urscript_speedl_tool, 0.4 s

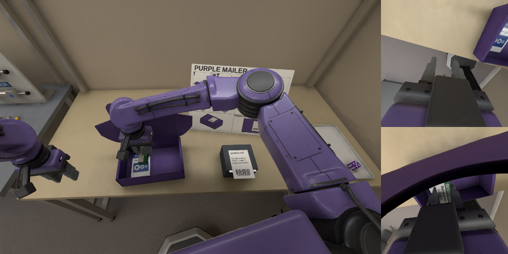R -171 531 300, 2 100 0, 100 -2 3, 29. L -392 501 194, 0 100 1, 99 0 14, 40. Base. Head -16 52. Camera 644, 0 79 62, 100 0 0

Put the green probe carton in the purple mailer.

speedl(in_tool([-0.005, -0.091, 0.150, 0.02, 0.00, -0.16]), a=5) # right
rq_move(254) # right
speedl(in_tool([0.000, 0.000, 0.000, 0.00, 0.00, 0.00]), a=5) # left
rq_move(146) # left
set_base([0.000, 0.000, 0.000])
set_head([0.00, 0.00])
